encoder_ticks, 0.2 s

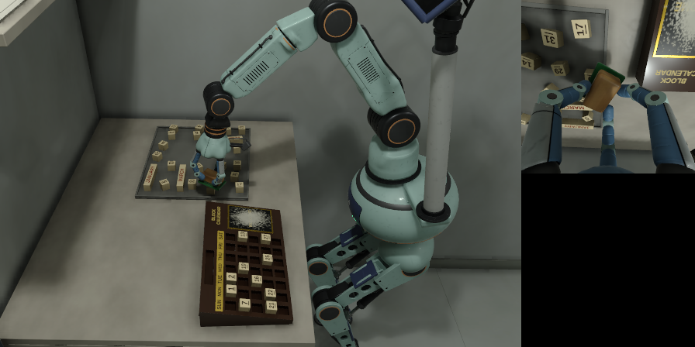R joints -6 19 103 -4 41 -51, 486 49 97, 12 -1 -99, 50 87 5, 39, tips 0 -36 149, 20 11 146, -20 12 146. Torso joints 198. Base. Camera 443 1186 960, -7 -80 -60, -100 7 2
1975,2262,3220,2003,2517,1469,39,0,-36,149,20,11,146,-20,12,146,198,0,0,2048

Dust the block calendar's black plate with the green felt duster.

1894,2231,3273,1967,2486,1461,24,0,-30,147,21,7,146,-19,6,145,198,0,0,2048
